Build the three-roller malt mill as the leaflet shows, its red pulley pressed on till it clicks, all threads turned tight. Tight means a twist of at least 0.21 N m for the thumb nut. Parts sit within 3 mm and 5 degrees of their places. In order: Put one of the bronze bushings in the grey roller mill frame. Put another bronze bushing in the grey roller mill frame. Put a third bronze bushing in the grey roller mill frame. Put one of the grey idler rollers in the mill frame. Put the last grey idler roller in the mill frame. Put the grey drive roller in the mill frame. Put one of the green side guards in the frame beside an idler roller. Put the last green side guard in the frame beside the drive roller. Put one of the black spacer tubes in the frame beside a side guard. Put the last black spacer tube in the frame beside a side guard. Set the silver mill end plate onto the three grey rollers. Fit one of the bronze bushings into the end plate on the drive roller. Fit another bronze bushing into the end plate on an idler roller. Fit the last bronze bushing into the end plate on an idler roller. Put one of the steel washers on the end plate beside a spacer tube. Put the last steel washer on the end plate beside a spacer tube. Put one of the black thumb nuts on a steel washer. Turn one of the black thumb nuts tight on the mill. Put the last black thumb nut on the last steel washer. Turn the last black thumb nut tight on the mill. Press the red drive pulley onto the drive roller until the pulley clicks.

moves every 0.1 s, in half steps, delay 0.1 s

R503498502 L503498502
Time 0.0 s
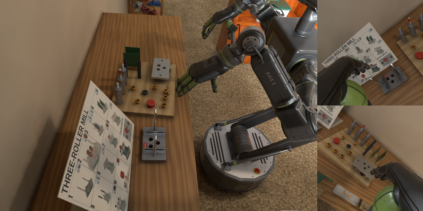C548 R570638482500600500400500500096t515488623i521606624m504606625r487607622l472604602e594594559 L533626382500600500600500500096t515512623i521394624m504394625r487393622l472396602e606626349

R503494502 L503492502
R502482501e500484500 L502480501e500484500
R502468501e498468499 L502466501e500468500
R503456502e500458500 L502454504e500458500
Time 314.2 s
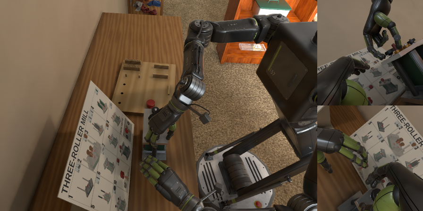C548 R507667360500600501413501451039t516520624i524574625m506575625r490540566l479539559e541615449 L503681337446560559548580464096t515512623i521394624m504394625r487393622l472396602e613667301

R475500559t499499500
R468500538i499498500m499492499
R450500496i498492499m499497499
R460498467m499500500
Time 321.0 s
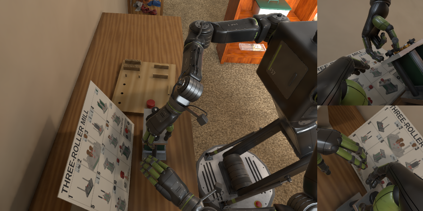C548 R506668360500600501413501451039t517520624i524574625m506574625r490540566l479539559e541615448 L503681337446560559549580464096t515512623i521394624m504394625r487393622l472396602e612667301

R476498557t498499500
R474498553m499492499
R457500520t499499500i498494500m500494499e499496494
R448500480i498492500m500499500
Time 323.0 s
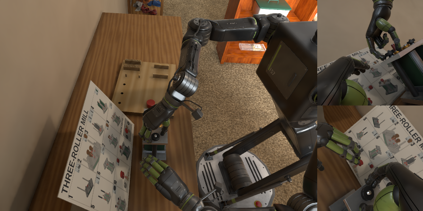C548 R502668364500600501413501451039t515519624i523573625m506574625r490540566l479539559e541615451 L503681337446560559548580464096t515512623i521394624m504394625r487393622l472396602e612667301

hold
hold
R503496500500490500500t500505500i500496500m500495500
R502496497500480500500t500511500i500490500m500489500
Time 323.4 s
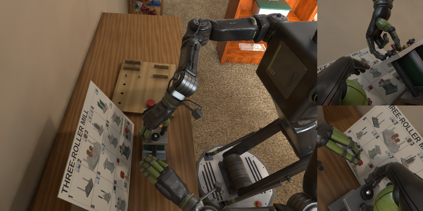C548 R501668364500600501413501452040t515519624i523574625m506574625r490540566l479539559e541615451 L503681338446560559548579463096t515512623i521394624m504394625r487393622l472396602e612667301

R503498500499484502500t500512500i500489500m500488500
Rt500511500i500489500m500490500
Rt501508497i500499499m500498498r500500499
Rt502522492i499494497m500491495r500500497l500500498
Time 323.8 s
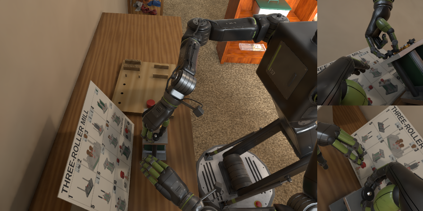C548 R502668363500600501418500443023t515527625i524565626m506566626r490540566l479539559e541616453 L503681337446560559548579463096t515512623i521394624m504394625r487393622l472396602e612667301

Rt504534484i498487494m499485491l501500497
Rt504534485i498486495r500500497
Rt503535484i497483494m499482492r500500497l501501498
Rt503534485r500500497l500500498
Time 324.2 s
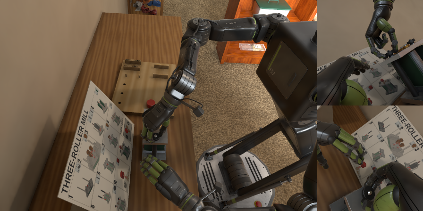C548 R502668364500600501418500443021t516529624i524565624m506565624r490540563l479539557e541616453 L503681337446560559548579463096t515512623i521394624m504394625r487393622l472396602e612667301

Rr500500497l500500498
R499496502500504500500r500500497l500500498
R500496503500516500500
R499496504500528500500m500483493r500501498l500501498
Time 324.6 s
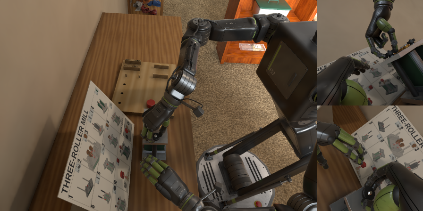C548 R502668363500600501417501444020t515529624i523564624m505565624r490540559l479540554e541616452 L503681337446560559548579463096t515512623i521394624m504394625r487393622l472396602e612667301

R499496504500534500500e502490474
R498496506500536500500
R499496507499538502500m500482492r499501499l500501498
R499496507502538501500
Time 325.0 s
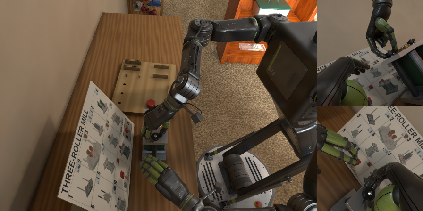C548 R502668363501600500407501464020t512529624i523564624m506566625r491541558l479541552e541614448 L503681337446560559548580464096t515512623i521394624m504394625r487393622l472396602e612667301

R498496509502538501500
R500496510500538500500t509535485i498485495r500501499
R500496510500538500500
R501498511502538501500e511516463 Le496500502
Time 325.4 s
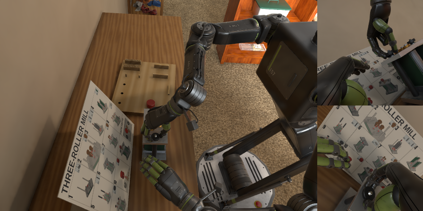C548 R502668363500600500400500491020t511530624i524564624m507566625r490542557l478542551e543614442 L503681337446560559548580464096t515512623i521394624m504394625r487393622l472396602e612667301

R503498510503538500500
R503498510501536498500
R503498510500522500500t510534485i496484494m498481491
hold
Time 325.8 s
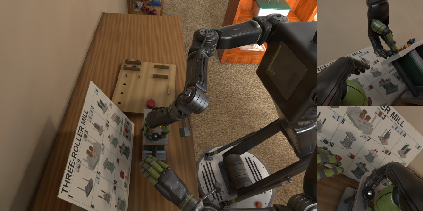C548 R502668363500600500402500517020t511530624i525564625m507566625r490542556l478542551e545616435 L502681337446560559548579464096t515512623i521394624m504394625r487393622l472396602e612667301

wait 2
Rt508527490i497488496m500486494
Rt503509498i499496499m500495499
Rt500499500i500501500m500501500
Rt500497500i500503500m500503500
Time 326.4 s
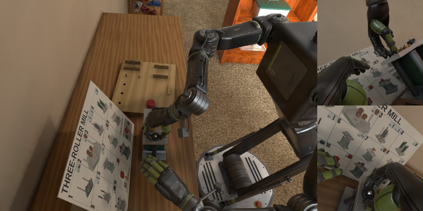C548 R502668363500600500402500520021t512529624i525564625m505566625r490542556l478542551e545616434 L503681337446560559548580464096t515512623i521394624m504394625r487393622l472396602e613667301

R503498510t500495500i500505500m500505500
R502498507501502498500m500504500
Rm500501500
Rt501498500i499500500r500500503l500499504
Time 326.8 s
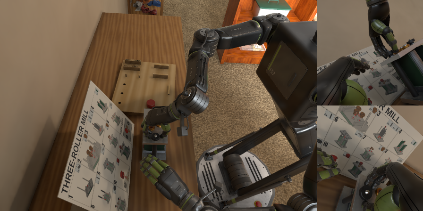C548 R502668365500600501402500521030t512525624i526569625m505570625r490542556l478542551e545616435 L503681338446560559548579463096t515512623i521394624m504394625r487393622l472396602e612667301

R503498500t502499500m501500500r500499504l500499503
R502498497i499500500r500500505l501498506
R501498496500492500500r500499504l500500503
R500498497500454500500t501500500r500500503l500500503
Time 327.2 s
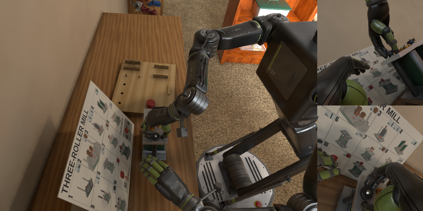C548 R502668364501600501402500521031t514523624i525570625m506570625r490542560l478540554e546616434 L503681337446560559548579463096t515512623i521394624m504394625r487393622l472396602e612667301

R502498501498414499500i499501500r500500502l500500502
R501498506497396500500r500500502e476506590
R501496506497400500500r500500502
R502494504499438502500l500500501
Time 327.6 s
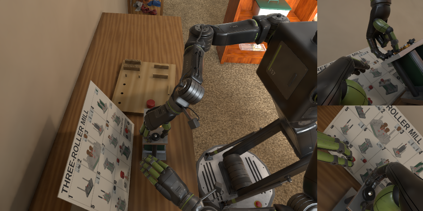C548 R502668363501600501405501468032t515523624i524570625m506570625r490542564l478540558e542617447 L503681337446560559548579463096t515512623i521394624m504394625r487393622l472396602e612667301

R502496501499478502500r500499501
Rr500499501
Rt500505500i500496500m500494500r500499501l501499501
R502498504t500511500i500490500m500489500
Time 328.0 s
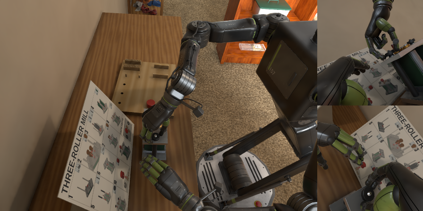C548 R502668363500600501418500443032t515523624i523571625m506570625r490541565l478540559e541618452 L503681337446560559548580464096t515512623i521394624m504394625r487393622l472396602e612667301

Ri500490500
Rt501507498i500499499m500498498r500500499l500500499
Rt502521492i499495497m499492494r500500497l500500498
Rt504534485i498488495m499485492l501500497
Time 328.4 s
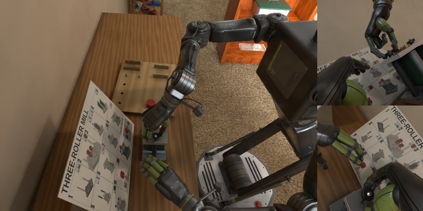C548 R502668363500600501418500443023t515526625i524564625m507566626r490540566l479539559e541618452 L503681337446560559548579463096t515512623i521394624m504394625r487393622l472396602e612667301

Rm499484493r500500497
Rt503534485i498485495m500482492r500500497l501501497
R499496502500502500500i497484495r500500497
R499496502500514500500r500500497l500500498
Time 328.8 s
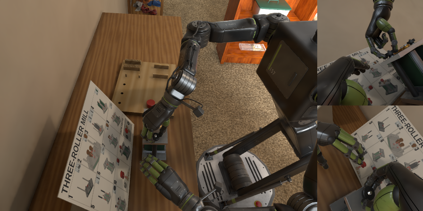C548 R502668364500600501418501443021t516529624i524565624m506566624r490540562l479539556e541618452 L503681337446560559548579463096t515512623i521394624m504394625r487393622l472396602e612667301

R500496503499528502500r500500497l500500498
R500498503499536502500
R499498504500536500500r500501498l500501498
R499496507500536500500e505492471
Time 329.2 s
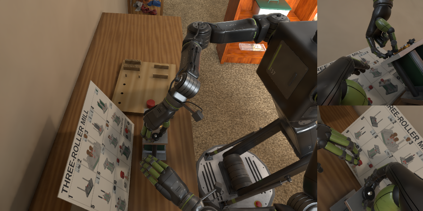C548 R502668363500600500409500459021t512529624i523563624m507566624r490540559l479540553e541618449 L503681337446560559548580464096t515512623i521394624m504394625r487393622l472396602e612667301

R499498507502538501500t509534485i498487495m498481492r500501498
R500498510502538501500
R500498510500538500500t513534485r499501499l500501499
R501498511501538498500
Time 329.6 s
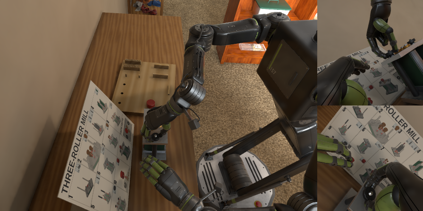C548 R502668363500600500401500484020t508530623i524562624m508567625r490541557l479541552e542617443 L503681337446560559548580464096t515512623i521394624m504394625r487393622l472396602e612666302

R500498513501538498500t515534485m497479491r499502499
R501498511502538501500
R503498512502536501500e513496464
R503498512501524498500t515533485i497486495e508492476
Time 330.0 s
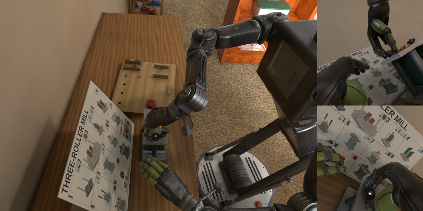C548 R502668363500600500401500511019t509530623i525563624m506567625r490543556l478542551e545617437 L503681337446560559548579464096t515512623i521394624m504394625r487393622l472396602e612666302

Re504494488
hold
Rt515533485i496485494
Rt512525491i497488496m500484494
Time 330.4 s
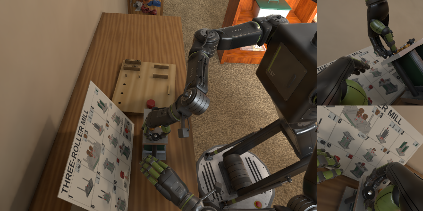C548 R502668363500600500402500519019t510531623i526564624m505567625r490543556l478542551e545616434 L503681337446560559549579464096t515512623i521394624m504394625r487393622l472396602e613668301

Rt504509498i499496499m500495498
Rt499499500i500501500m500501500
Rt499497500i499503500m500503500
Rt500495500i499505500m500505500
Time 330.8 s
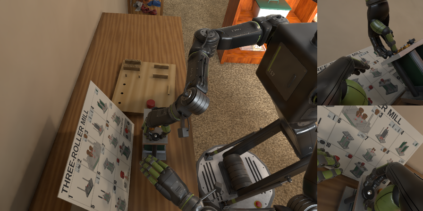C548 R502668364500600500402500520022t510529623i527565625m505567625r490543556l478542551e545616434 L503681337446560559548580463096t515512623i521394624m504394625r487393622l472396602e613667301

Rt502493500i499505500r500498504l500499501
Rt504495501i499506500m501502500r500499504l501498505
Ri498502501r500498507l500499504
Rl500499503
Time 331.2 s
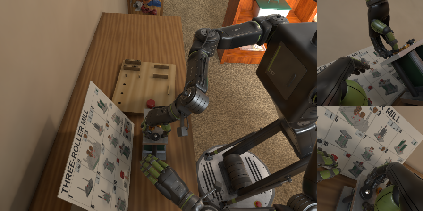C548 R502668365500600501402500521034t512523624i526571625m505572625r490541559l478540553e545616434 L503681338446560559548579463096t515512623i521394624m504394625r487393622l472396602e612667301

Rt501500500r500500503l500500502
Rt501500500r500500502
Rr500500502l501500502
hold
Ri500498500r500500502l501499503
R501496498t501505499i500496499m500498499r500500501l500500501
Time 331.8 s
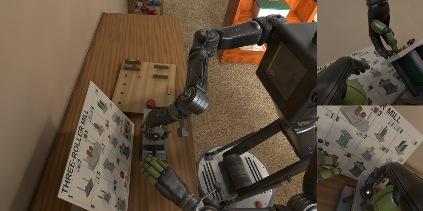C548 R502668364501600501402500521034t515522624i524571626m506572625r490541565l478540558e545616434 L503681337446560559548579463096t515512623i521394624m504394625r487393622l472396602e612667301

R501496496500494500500t501500500i500499500m500499500l500500501
R500496497500456500500t500501500
R499498502500414500500
R501498506498394499500e476504590
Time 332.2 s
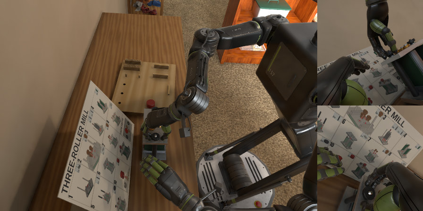C548 R502668363501600501400501507031t515524624i524570626m506571625r490541566l478539559e544616437 L503681337446560559548580464096t515512623i521394624m504394625r487393622l472396602e612667301

R501496506497398500500t500504501i500494500m500494500
R502494504496438502500t500511501m500489500
R503496500497478500500t500510500i500494500m500490500
Rt500499500i500499500m500498500
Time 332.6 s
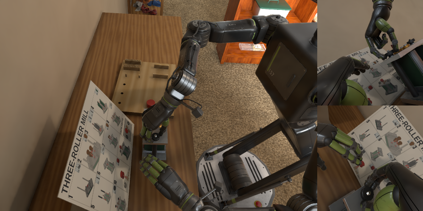C548 R501668364500600500417500445025t515526625i524566626m506566625r490541566l478539559e541617452 L502681338446560559548579463096t515512623i521394624m504394625r487393622l472396602e613668301

R504500501500502500500t502516495i499492498m500494497r500500499l501500499
R503500502500514500500t503530489i498486495m500488494r500500497l501500497
R503498502500528500500t505539482i497482493m499483491
R502498504500536500500i497482493m499482491r500500497
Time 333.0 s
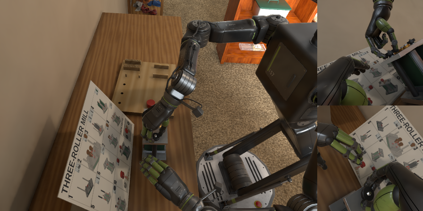C548 R502668363500600501415501447021t514528625i524564626m506564626r490541565l479539558e541618452 L503681337446560559548579463096t515512623i521394624m504394625r487393622l472396602e613668301

R502498504500536500500t507539483i497481493m499481491r500500497l501500498
R501498506500536500500t510538483m500480491l501501498
R499498507500538500500m499479490r500500497l500501498
R501498508500538500500t513537483i495484494l500500498e507492468
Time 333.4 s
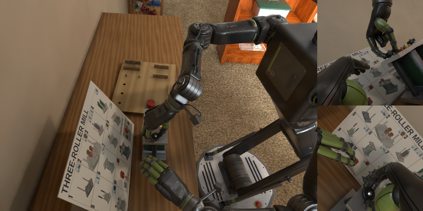C548 R502668363500600500404500471019t509529624i526562625m507565626r490540561l479540555e542617447 L503681337446560559549579464096t515512623i521394624m504394625r487393622l472396602e613668301

R501498508502538501500t515536485m498480491r500501497l500500498
R501498508502538501500t516534486i495484494l500501498
R504498505500536500500t516534486m501485493r500501498
R506498505501536498500t517533486r500501498l500501499
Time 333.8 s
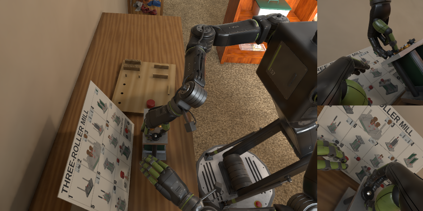C548 R501668364500600500400500498018t507530624i524564626m505563625r490541558l479540552e543616441 L503681337446560559548579463096t515512623i521394624m504394625r487393622l472396602e612667301

R506498505501536498500t518532487l500501499
R505498504500522500500t519530488m500486494r500501499
Rt517529488i496480493m500493497r500501499
Rt517528489
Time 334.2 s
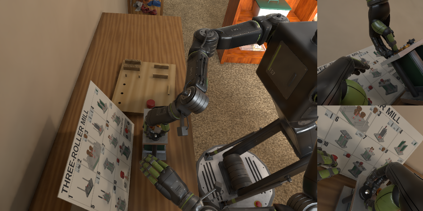C548 R502668365500600501402500521015t509531623i525565626m505558623r490542557l478542551e545617435 L503681338446560559548579463096t515512623i521394624m504394625r487393622l472396602e612667301

Rt517527489m501496498
Rt513521493i496485495m501497499
R504496495t505507499i498495499m500499500
Rt500499500i500501500m499500500
Rt500497500i500503500m499502500
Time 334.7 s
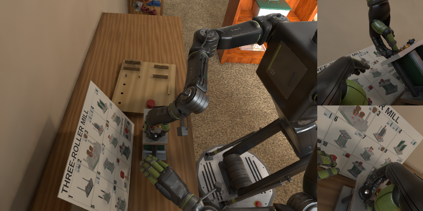C548 R502668365500600501402500521017t510530624i525566626m506559624r490543556l478542551e545617435 L503681337446560559548579463096t515512623i521394624m504394625r487393622l472396602e612667301

Rt501496500i500505500m500504500
Rt504491500i499508499m501511500r500498504l500498504
Rt505493500i499504499m501513501r500499504l500499503
Rt504496500i499501499m501512501r500500505l501498506
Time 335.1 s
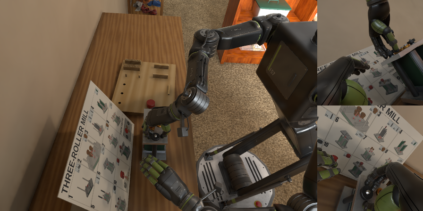C548 R502668364500600501402500521031t511524624i525572626m505567624r490541558l478541553e545617434 L503681337446560559548580464096t515512623i521394624m504394625r487393622l472396602e612667301

Rt502500500m501503501r500499505l500500503
Ri500499500r500499505l500500503
Rt501501500m500497500r500498503l500500502
Rr500500502
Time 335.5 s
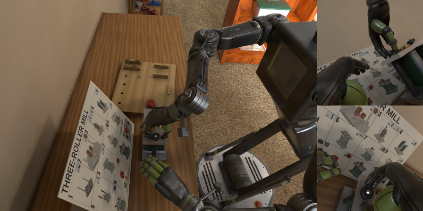C548 R502668364500600501402500521035t514522624i524572625m506573625r490540564l478540557e545617434 L503681337446560559548579463096t515512623i521394624m504394625r487393622l472396602e612667301

hold
R503494502l501500501
R503476502
R501454508t500493500i500507500m500507500
R499448534500492500500t500490500i500509500m500510500l500499501e488470539
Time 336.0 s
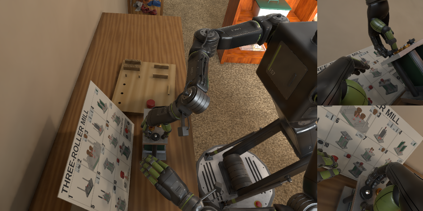C548 R502666364500600500402500521034t515522624i524572625m506572625r490540566l479540559e545616434 L503681337446560559548579463096t515512623i521394624m504394625r487393622l472396602e612667301

R497454563500480500500e477470578
R496476590498474499500e475484610
R496496603498470499500e482504625
R495512608501468498500e492516625
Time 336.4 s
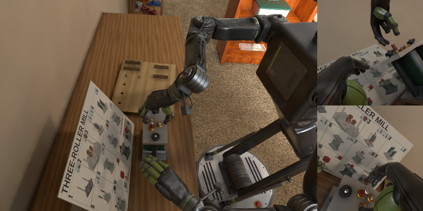C548 R501658376500600500400500509053t515513624i524580625m506581625r490540566l479539560e541610451 L503681337446560559548580463096t515512623i521394624m504394625r487393622l472396602e612667301

R495516605501468498500e504514625
R494518602500468500500e516514623
R496520603500468500500e525516618
R496522603501468498500e531516610
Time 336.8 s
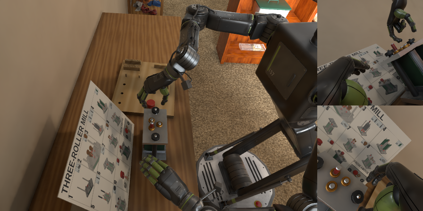C548 R499661399500600501401500484054t515512624i524581625m506581625r490540566l479539560e541613479 L503682337446560559549579463096t515512623i521394624m504394625r487393622l472396602e613668301

R494534602500470497500e538522598
R493548594498472499500e543528589
R495562582500474500500e540528572
R498576562500482500500
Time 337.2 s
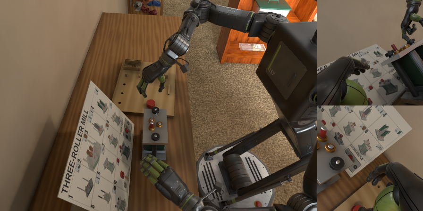C548 R498669421501600500408501461054t515512624i524581625m506581625r490540566l479539560e549618502 L503681337446560559548579463096t515512623i521394624m504394625r487393622l472396602e612667301

R499584540500488500500
R500572520
R501550508500498500500
R502526501
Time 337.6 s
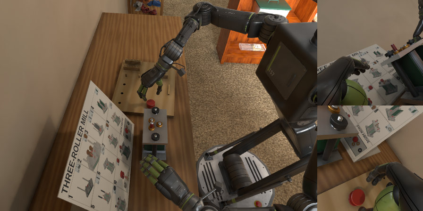C548 R497686430501600501412501452054t515512624i524581625m506581625r490540566l479539560e554625509 L503681338446560559548579463096t515512623i521394624m504394625r487393622l472396602e612668301

hold
hold
hold
R502518501
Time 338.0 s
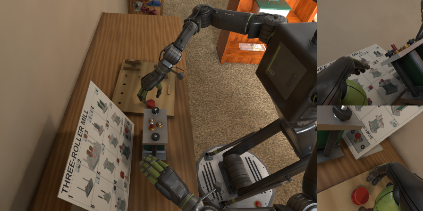C548 R497690430501600501413501452054t515512624i524581625m506581625r490540566l479539560e555627508 L503681338446560559548579463096t515512623i521394624m504394625r487393622l472396602e612668301

R502536501t500507500i500494500m500495500
R503538500t500513500i500488500m500488500
R502530501i500488500
R502516501t500510500i500489500m500488500
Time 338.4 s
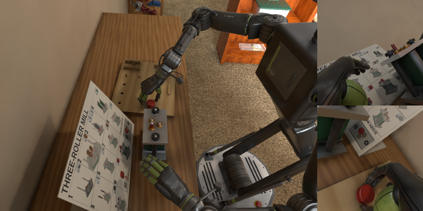C548 R497697430501600501413501451037t515521624i524572625m506574625r490540566l479539560e555630508 L503681338446560559549579463096t515512623i521394624m504394625r487393622l472396602e612668301

Rt500507500i500495500m500496500
Rt500497500i500496500m500496500
Rt501511497i499494498m500495498r500500499l500501499
Rt503525492i498487496m500488495r500500497l501500497
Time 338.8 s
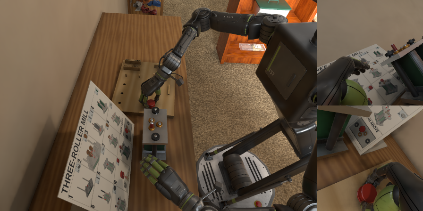C548 R497698430501600501412501452029t514523624i524567626m506567625r490540566l479539560e555631507 L503681338446560559548579463096t515512623i521394624m504394625r487393622l472396602e612668301

Rt505537486i497483494m499484493
Rm499483492r500500497l501500497
Rt504535486i497481494m499481492r500500497l501500497
hold
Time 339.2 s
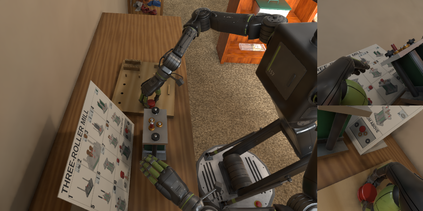C548 R497698430501600501413501452025t515527623i524566625m505568625r491540562l479539556e555631507 L503681338446560559548579463096t515512623i521394624m504394625r487393622l472396602e612668301

Rt504533487r500500497l500500498
R502496501t504529489i497483494m500483492r499500497l500500498
R502478501t504526491i497485495m500484493l500500498e497484500
R503454500t504523493i497486496m500486494r500501498l500501498
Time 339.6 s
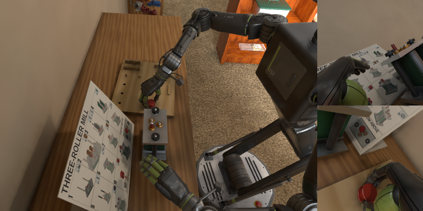C548 R497698430501600501412501452024t514527623i524566625m505567626r490540559l479539553e555631507 L503681338446560559548579463096t515512623i521394624m504394625r487393622l472396602e612668301

R502428497t504521494i498487496m500487495
R503410490t504520495r500501499
R503402477t503520494i498488496m501488495r499501499l500501499
R503406464e480456477
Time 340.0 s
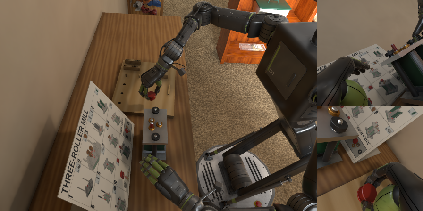C548 R497681429501600500412501452025t515526624i524566625m505567626r490541557l479540552e554624508 L503681338446560559548579463096t515512623i521394624m504394625r487393622l472396602e612667301

R504412450r500501499l500501499
R503422437t503525492i498486496m500486494r500501499
R502434426500500503500t503527491i498485495m499485493r500502499
R504446417
